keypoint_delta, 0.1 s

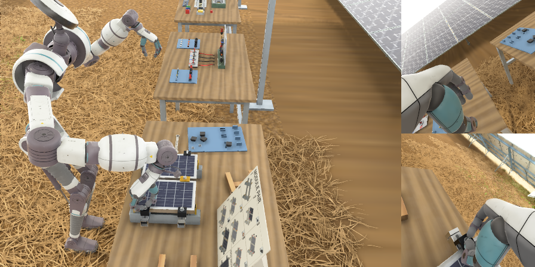R -203 1117 1096, 1 100 0, -85 1 -52, 0, tips 24 44 133, 27 72 136, 9 55 79. L -298 942 2273, 1 100 1, -100 1 3, 40, tips 21 -28 153, 33 -89 155, 9 -88 155. Base. Camera 1232, 1 56 83, 100 -2 0

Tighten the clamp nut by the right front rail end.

R501500498499500502502500499t500502499i500497499m500500501 L501500499504501501495501501t500500500i500500500 B500500500
